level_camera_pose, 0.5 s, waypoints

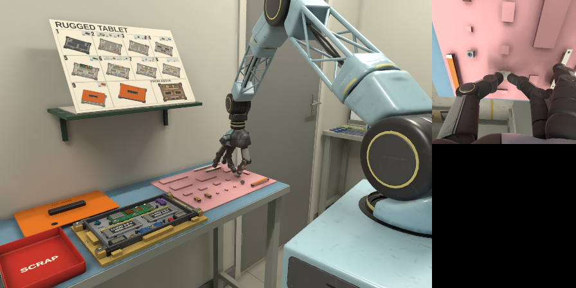R 88 417 1176, 0 100 0, -69 0 72, 7, tips 0 -13 176, 30 105 171, 0 17 178, -30 108 170. Base. Camera 461, 0 25 97, 100 0 0
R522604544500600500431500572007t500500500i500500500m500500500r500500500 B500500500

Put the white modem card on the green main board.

R511594532500600500431500572000t500506497i500491504m500488495r500495502
